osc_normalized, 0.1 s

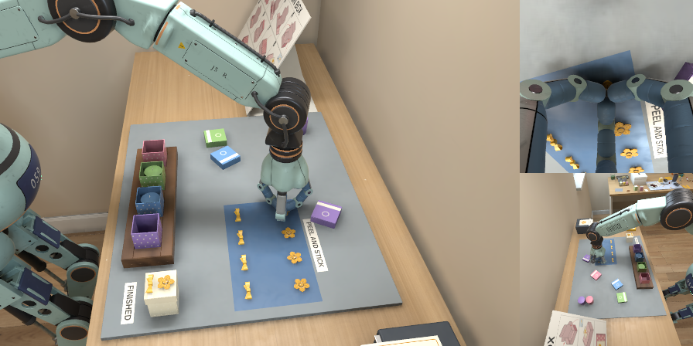R 605 -243 13, 1 -1 -100, 64 -77 2, 4, tips 0 -10 132, 9 5 133, -8 5 132. Base. Camera 429 -859 673, 15 74 -66, 98 -19 1

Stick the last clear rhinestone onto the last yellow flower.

[0.000, 0.000, 0.000, 0.000, 0.000, 0.000, 1.00, 0.000, -0.031, 0.019, 0.041, 0.022, 0.028, -0.038, 0.022, 0.028, 0.000, 0.000, 0.000]
